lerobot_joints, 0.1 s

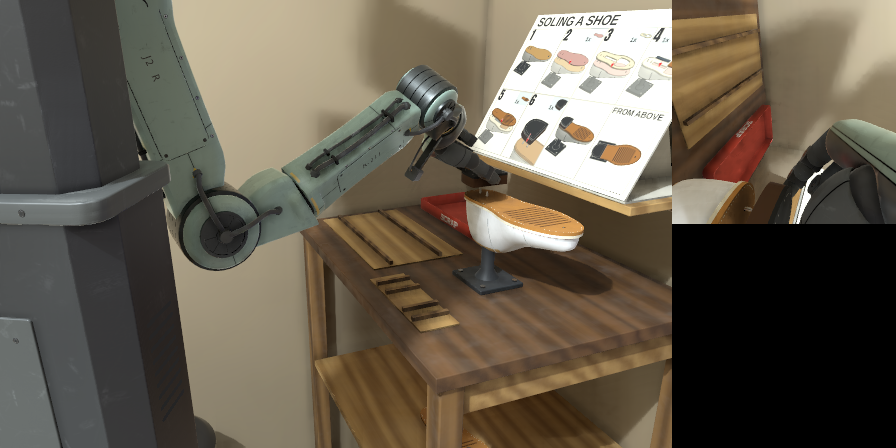R joints 54 8 111 34 -67 -100, 510 -426 986, 38 -71 -60, 88 48 -1, 37, tips 21 18 149, 21 95 150, 8 54 76, -14 51 67. Torso joints 693. Camera -494 -342 1236, 93 16 -33, 16 -99 -3
{"j1.pos": 54.2, "j2.pos": 7.8, "j3.pos": 110.7, "j4.pos": 34.0, "j5.pos": -66.6, "j6.pos": -100.3, "grip.pos": 32, "thumb_x.pos": 21.5, "thumb_y.pos": 18.1, "thumb_z.pos": 148.7, "index_x.pos": 20.8, "index_y.pos": 94.7, "index_z.pos": 149.8, "middle_x.pos": 8.2, "middle_y.pos": 53.6, "middle_z.pos": 75.9, "ring_x.pos": -13.6, "ring_y.pos": 51.5, "ring_z.pos": 67.2, "t1.pos": 693.1}

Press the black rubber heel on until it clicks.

{"j1.pos": 54.4, "j2.pos": 8.8, "j3.pos": 108.8, "j4.pos": 34.5, "j5.pos": -67.2, "j6.pos": -101.8, "grip.pos": 19, "thumb_x.pos": 24.4, "thumb_y.pos": 62.0, "thumb_z.pos": 135.8, "index_x.pos": 26.1, "index_y.pos": 51.6, "index_z.pos": 136.8, "middle_x.pos": 8.2, "middle_y.pos": 53.6, "middle_z.pos": 75.8, "ring_x.pos": -13.6, "ring_y.pos": 50.6, "ring_z.pos": 67.8, "t1.pos": 693.1}
